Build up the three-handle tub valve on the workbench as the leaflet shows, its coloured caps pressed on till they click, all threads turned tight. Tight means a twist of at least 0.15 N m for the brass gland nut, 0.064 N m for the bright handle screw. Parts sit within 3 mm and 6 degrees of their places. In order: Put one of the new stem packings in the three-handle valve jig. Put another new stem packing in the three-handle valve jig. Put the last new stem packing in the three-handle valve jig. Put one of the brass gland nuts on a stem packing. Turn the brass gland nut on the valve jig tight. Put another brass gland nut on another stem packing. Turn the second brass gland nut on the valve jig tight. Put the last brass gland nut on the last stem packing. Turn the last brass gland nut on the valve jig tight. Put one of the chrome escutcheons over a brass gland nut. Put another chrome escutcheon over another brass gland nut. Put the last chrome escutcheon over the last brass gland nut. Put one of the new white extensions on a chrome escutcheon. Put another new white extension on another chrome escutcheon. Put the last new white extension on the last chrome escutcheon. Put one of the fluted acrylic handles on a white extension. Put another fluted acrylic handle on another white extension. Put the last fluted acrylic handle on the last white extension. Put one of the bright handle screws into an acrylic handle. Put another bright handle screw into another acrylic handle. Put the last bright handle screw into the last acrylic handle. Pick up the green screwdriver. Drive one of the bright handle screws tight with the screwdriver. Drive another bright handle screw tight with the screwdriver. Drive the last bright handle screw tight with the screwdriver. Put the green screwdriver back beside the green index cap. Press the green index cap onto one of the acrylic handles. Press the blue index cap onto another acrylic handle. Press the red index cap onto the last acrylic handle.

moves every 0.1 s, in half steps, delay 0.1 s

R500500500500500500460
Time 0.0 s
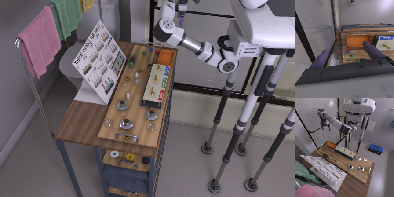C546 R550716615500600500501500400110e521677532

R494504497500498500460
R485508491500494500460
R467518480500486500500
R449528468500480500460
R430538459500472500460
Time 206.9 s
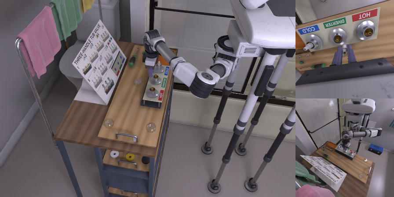C546 R509742526500600500481500402016e557690451

R526508513
R509512506
R502506502
hold
hold
hold
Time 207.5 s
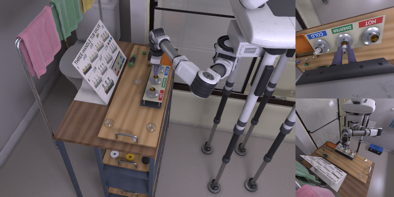C546 R514743529501600500481500402016e557689450

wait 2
R500508500
R500516500
R500522500
R500522500
R500522500
R498520500500500502500
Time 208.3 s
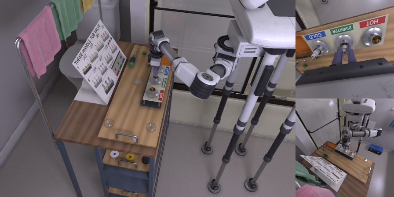C546 R514746529501600500481500402016e557691450

hold
R500504500
hold
hold
R500502500500500500513
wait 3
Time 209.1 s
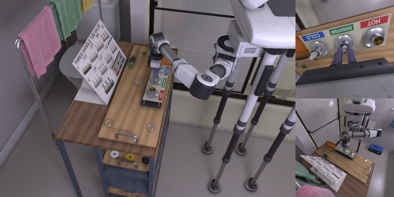C546 R514749529500600500481500402016e557692450

hold
hold
R500496500
R500488500
R500476500
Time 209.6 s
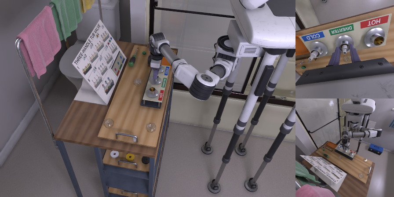C546 R514749529500600500481500402029e557692450

R500464500
R500460500
R500468500
R500482500500478500500
R500494500500436498500
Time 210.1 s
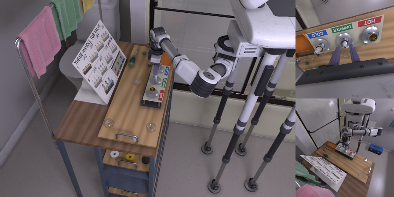C546 R514741529500600500482500402029e557689450

R500498500500400498500e508482501
R500500500500388500500e506484503
R500500500500386500500e500502500
R500500500500386500500e502494502
R500500500500386500500e498504500
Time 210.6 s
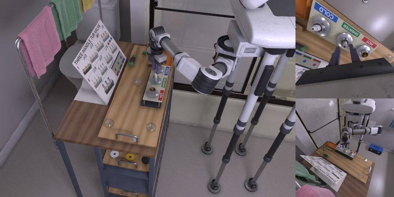C546 R514740529500600500564500423029e559684451

R500500500500386500500e502494500
R500500500500386500500e498506500
R500500500500386500500e502494502
R500500500500386500500e498504500
R500500500500386500500e504492501
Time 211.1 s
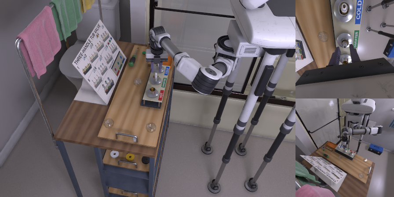C546 R514740529500600500599500511029e559684451

R500500500500388500500e498506500
R500500500500388500500e504494501
R500500500500386500500e498504500
R500500500500386500500e498504500
R500500500500386500500e496508499
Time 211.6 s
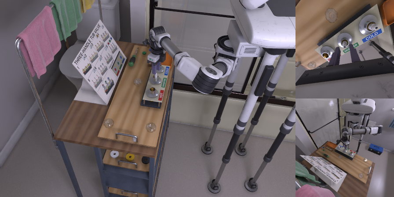C546 R514740529500600500545500589029e559684451

R500500500500386500500e500500500
R500500500500386500500e500498500
R500500500500386500500e500498500
R499498496500408500495e498510498
R498494489500448500500
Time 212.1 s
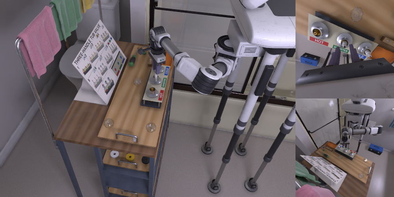C546 R514740529500600500451500587029e559684451

R491494474500476500500
R484498452500482500500
R476506431500474500500
R472512418500468500500
R470516411500464500500
